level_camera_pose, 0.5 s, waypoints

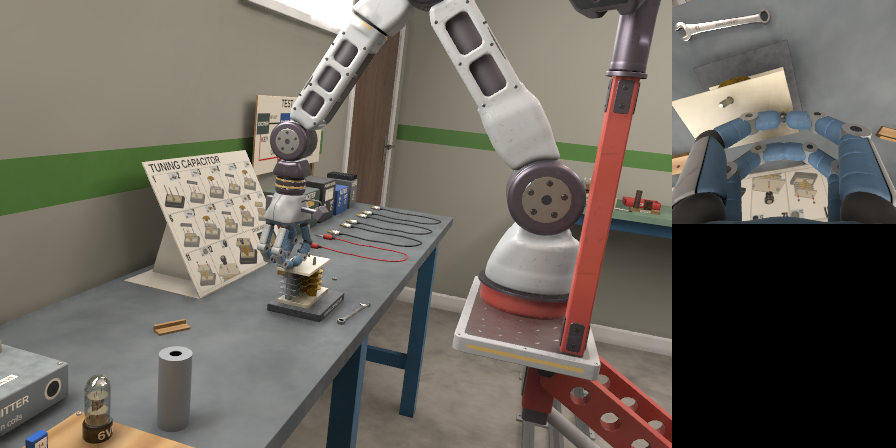R -72 350 1121, 0 100 0, -54 0 -84, 4, tips 19 -10 131, 18 10 132, -18 5 129, -18 -5 129. Base. Camera 442, 2 22 97, 100 -9 0
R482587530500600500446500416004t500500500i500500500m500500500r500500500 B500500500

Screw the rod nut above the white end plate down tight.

R483588531500600500430500428000t499521483i500469473m500475479r500525479
